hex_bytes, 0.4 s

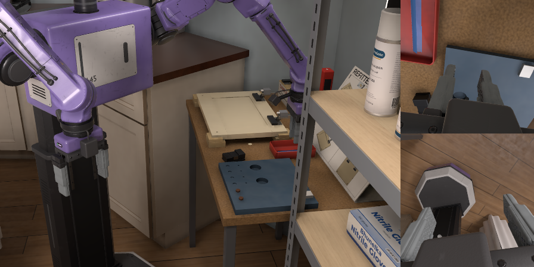R -258 568 915, 0 100 0, -67 0 -74, 94. L 301 650 1310, 0 100 0, 13 0 -99, 33. Base. Camera 1548, 0 44 90, 100 -1 0

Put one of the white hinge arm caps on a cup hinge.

80080080080080080000079CC89852800800800A67800800800
